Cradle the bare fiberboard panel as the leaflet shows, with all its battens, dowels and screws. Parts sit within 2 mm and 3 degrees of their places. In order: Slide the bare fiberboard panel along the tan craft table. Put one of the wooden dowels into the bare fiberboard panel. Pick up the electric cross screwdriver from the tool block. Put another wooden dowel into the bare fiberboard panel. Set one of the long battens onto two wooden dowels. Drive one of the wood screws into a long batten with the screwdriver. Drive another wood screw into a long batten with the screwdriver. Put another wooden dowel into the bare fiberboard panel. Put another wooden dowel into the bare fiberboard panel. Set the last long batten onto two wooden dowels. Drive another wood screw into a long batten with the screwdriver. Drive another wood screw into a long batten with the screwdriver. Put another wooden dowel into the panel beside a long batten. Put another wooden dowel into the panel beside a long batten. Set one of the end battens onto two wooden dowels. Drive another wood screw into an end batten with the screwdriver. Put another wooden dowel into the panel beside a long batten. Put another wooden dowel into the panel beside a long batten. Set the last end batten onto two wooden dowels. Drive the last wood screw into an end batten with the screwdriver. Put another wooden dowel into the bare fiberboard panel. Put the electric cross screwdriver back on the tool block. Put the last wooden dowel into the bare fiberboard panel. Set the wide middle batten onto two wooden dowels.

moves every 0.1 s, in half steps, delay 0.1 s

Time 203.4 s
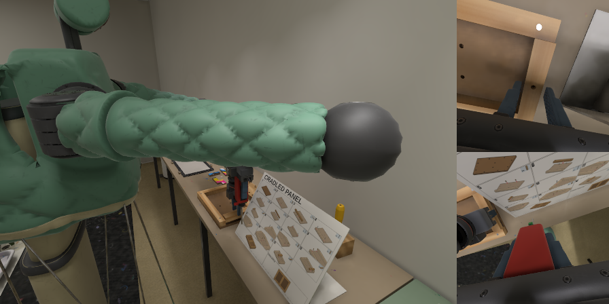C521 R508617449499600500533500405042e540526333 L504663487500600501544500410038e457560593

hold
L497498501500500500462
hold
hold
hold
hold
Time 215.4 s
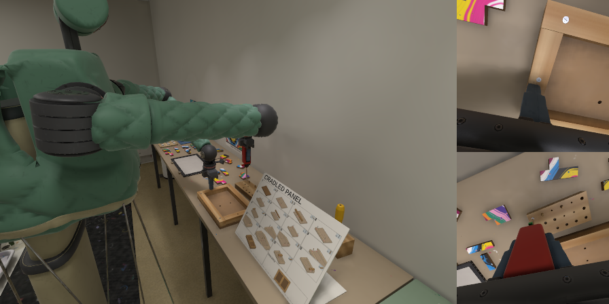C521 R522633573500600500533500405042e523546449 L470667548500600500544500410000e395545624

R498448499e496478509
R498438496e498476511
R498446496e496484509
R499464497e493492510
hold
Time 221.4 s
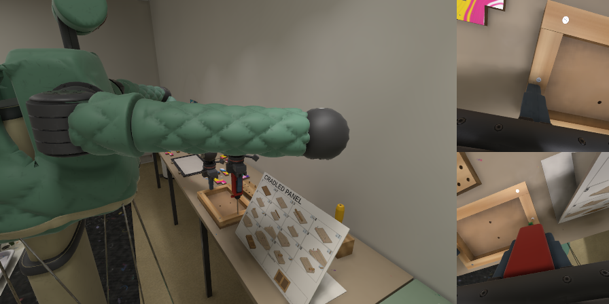C521 R505633488500600499533499406042e547537377 L470667548500600500544500410000e394545624

hold
hold
R499490497 L497486498
R501466498 L499464497500498500520
R508434503 L521448497
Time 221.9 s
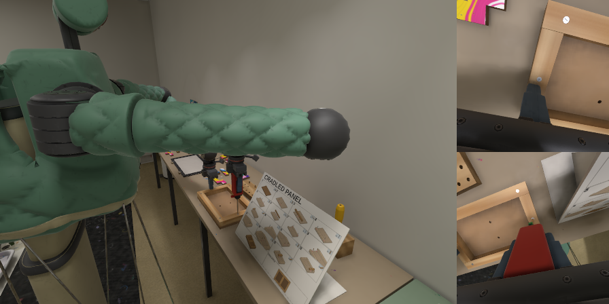C521 R505632488499600499533499406042e547537376 L470665549500600500544500410000e394545624

R520416509e502454501 L543450498
R546420524e502454511 L572466501e562486491
R570438540e500468524 L591486504
R587448549e501480527 L608496505
R593454548e500484529 L608500505
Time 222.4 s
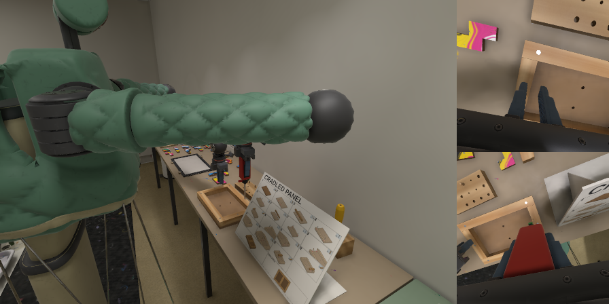C521 R516615494499600500533500405042e547527376 L486657549500600500545500411020e402541623

R598454540e499486526 L609500506
R600460524e499490519 L605496506
R599470500e500498500 L601496504
R602480477e500502486 L604494503
R601494455e500510471 L604496503
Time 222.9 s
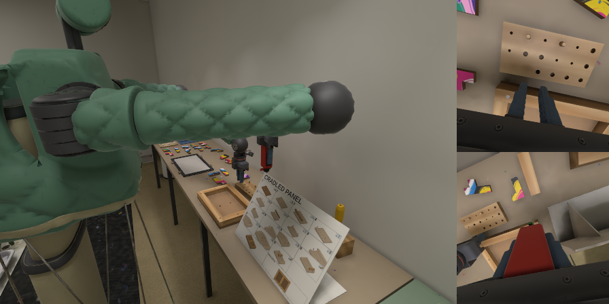C521 R542607502499600500533500405042e547522379 L514658552500600500545500411020e421542617

R596506440e500518461 L596500505
R590512428e500522454 L573510503
R582516425e498522453 L538522501
R580514421e497520454 L512518501
R577518422e497522462 L498510499
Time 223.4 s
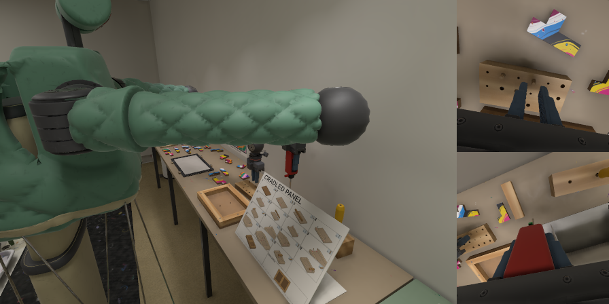C521 R566610486499600500533500405042e547524365 L533661553500600500545500411020e436543611

R581514424e496516466
R583514424e496520471
R580518424e497524476
R577518426e496522481
R556524446
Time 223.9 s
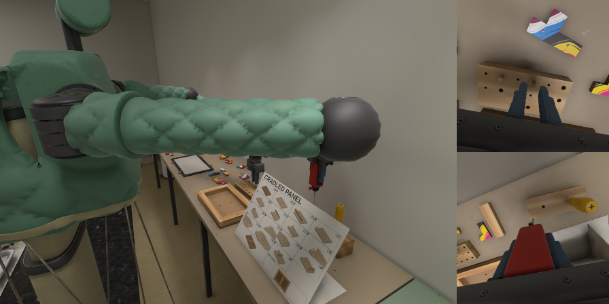C521 R587615467499600500533500405042e545527352 L532662553500600500545500411020e436545611

R531526468
R507524486
hold
R497494501
hold
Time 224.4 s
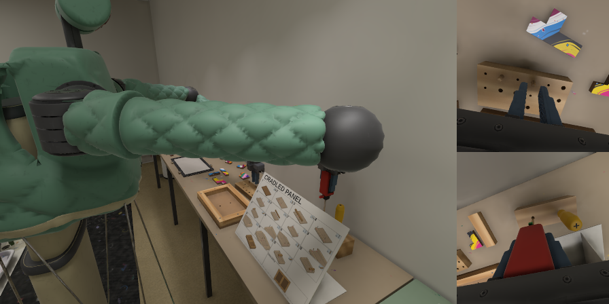C521 R594620461500600500533500405042e544530348 L532662553500600500545500411020e436544610

hold
hold
hold
L498496496
hold
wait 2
